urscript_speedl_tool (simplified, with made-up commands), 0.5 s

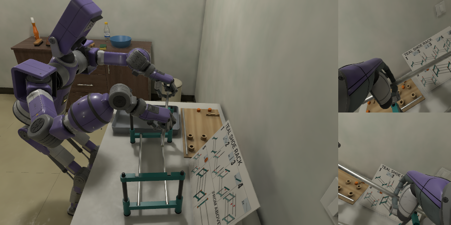R 9 531 677, 25 96 14, 97 -25 -5, 1, tips 18 34 106, 19 56 108, 7 45 63, -10 42 56. L 21 527 909, 24 96 -13, -97 25 5, 1, tips 18 -34 106, 19 -56 108, 7 -44 63, -10 -42 56. Base. Camera 830, 2 56 83, 100 -4 0

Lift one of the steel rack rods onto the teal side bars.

right: speedl(in_tool([0.000, 0.000, 0.000, 0.00, 0.00, 0.00]), a=5)
right: rq_move(255)
right: set_thumb([0.000, 0.000, 0.000])
right: set_index([0.000, 0.000, 0.000])
right: set_middle([0.000, 0.000, 0.000])
right: set_ring([0.000, 0.000, 0.000])
left: speedl(in_tool([0.000, 0.000, 0.000, 0.00, 0.00, 0.00]), a=5)
left: rq_move(255)
left: set_thumb([0.000, 0.000, 0.000])
left: set_index([0.000, 0.000, 0.000])
left: set_middle([0.000, 0.000, 0.000])
left: set_ring([0.000, 0.000, 0.000])
set_base([0.005, 0.000, 0.006])
